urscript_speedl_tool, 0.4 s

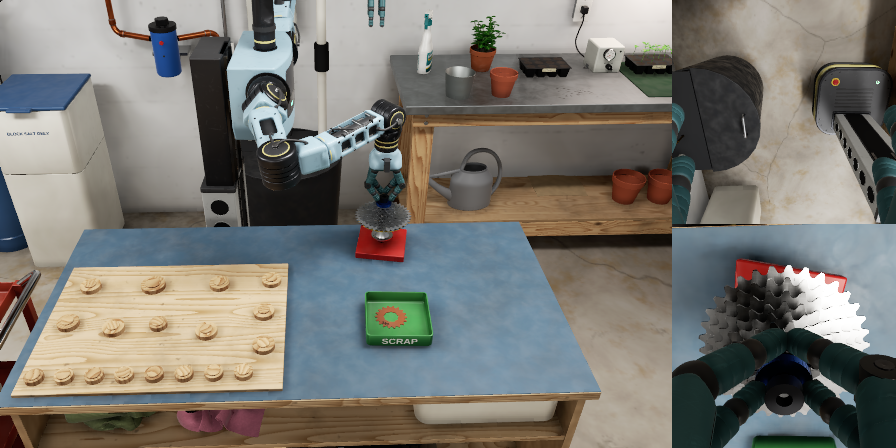R 127 867 1392, 0 100 0, 100 0 2, 0, tips 19 -5 130, 19 8 130, -19 18 131, -19 -18 130. L 137 633 2153, 0 100 0, -1 0 -100, 112, tips 19 66 131, 19 -66 131, -19 -66 131, -19 66 131. Base. Camera 1031, 0 57 82, 100 0 0

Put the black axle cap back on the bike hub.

speedl(in_tool([0.000, 0.000, -0.001, 0.00, 0.00, 0.00]), a=5) # right
rq_move(255) # right
set_thumb([0.000, 0.000, 0.000]) # right
set_index([0.000, 0.000, 0.000]) # right
set_middle([0.000, 0.000, 0.000]) # right
set_ring([0.000, 0.000, 0.000]) # right
speedl(in_tool([-0.001, 0.001, -0.001, 0.00, 0.00, 0.00]), a=5) # left
rq_move(0) # left
set_thumb([0.000, 0.000, 0.000]) # left
set_index([0.000, 0.000, 0.000]) # left
set_middle([0.000, 0.000, 0.000]) # left
set_ring([0.000, 0.000, 0.000]) # left
set_base([0.000, 0.000, 0.000])
